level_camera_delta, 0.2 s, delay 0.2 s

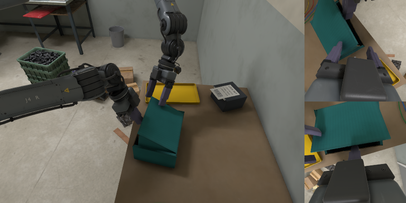R -44 528 435, 45 88 -12, -25 0 -97, 0. L 16 511 536, -30 83 -48, -59 23 78, 78. Base. Camera 651, 0 70 71, 100 -1 0

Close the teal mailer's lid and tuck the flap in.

R473480507 L493522500516501516499
